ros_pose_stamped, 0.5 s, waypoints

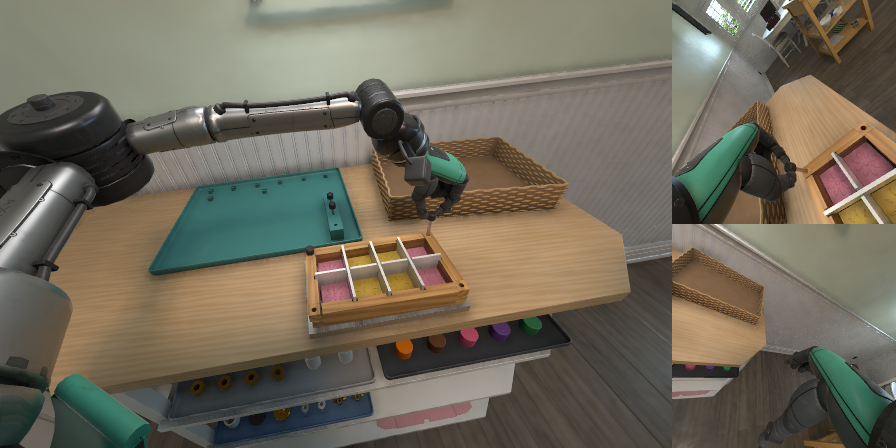R 444 -358 293, 0 0 -100, 100 0 0, 96, tips 15 -12 123, 21 106 124, 4 106 125, -13 107 122, -28 104 102. L 562 37 110, 16 5 -99, -51 86 -4, 5, tips 16 -32 124, 16 -59 125, 7 -45 64, -10 -43 57, -22 -41 52. Base. Head 23 29. Camera 168 36 387, 70 35 -63, 39 -92 -8
right_pose: {position: {x: 0.4436, y: -0.3584, z: 0.2931}, orientation: {x: -0.707, y: -0.707, z: -0.002, w: 0.001}}
right_gripper: {position: 0.0960}
right_thumb: {thumb_x: 0.0150, thumb_y: -0.0120, thumb_z: 0.1231}
right_index: {index_x: 0.0211, index_y: 0.1057, index_z: 0.1242}
right_middle: {middle_x: 0.0040, middle_y: 0.1063, middle_z: 0.1253}
right_ring: {ring_x: -0.0125, ring_y: 0.1067, ring_z: 0.1216}
right_little: {little_x: -0.0281, little_y: 0.1044, little_z: 0.1022}
left_pose: {position: {x: 0.5617, y: 0.0365, z: 0.1102}, orientation: {x: -0.264, y: 0.961, z: 0.003, w: 0.087}}
left_gripper: {position: 0.0045}
left_thumb: {thumb_x: 0.0163, thumb_y: -0.0325, thumb_z: 0.1241}
left_index: {index_x: 0.0160, index_y: -0.0591, index_z: 0.1249}
left_middle: {middle_x: 0.0068, middle_y: -0.0449, middle_z: 0.0637}
left_ring: {ring_x: -0.0104, ring_y: -0.0430, ring_z: 0.0568}
left_little: {little_x: -0.0216, little_y: -0.0412, little_z: 0.0517}
base: {forward: 0.0000, left: 0.0000, turn_left: 0.000}
head: {pan: 0.408, tilt: 0.503}

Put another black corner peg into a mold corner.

right_pose: {position: {x: 0.4437, y: -0.3581, z: 0.2931}, orientation: {x: -0.707, y: -0.707, z: -0.002, w: 0.001}}
left_pose: {position: {x: 0.5621, y: 0.0378, z: 0.0825}, orientation: {x: -0.264, y: 0.961, z: 0.003, w: 0.087}}
left_gripper: {position: 0.0000}
left_thumb: {thumb_x: 0.0165, thumb_y: -0.0389, thumb_z: 0.1225}
left_index: {index_x: 0.0169, index_y: -0.0530, index_z: 0.1229}
left_middle: {middle_x: 0.0067, middle_y: -0.0445, middle_z: 0.0631}
left_ring: {ring_x: -0.0105, ring_y: -0.0432, ring_z: 0.0568}
left_little: {little_x: -0.0212, little_y: -0.0412, little_z: 0.0518}
base: {forward: 0.0002, left: -0.0001, turn_left: 0.000}
head: {pan: 0.411, tilt: 0.503}
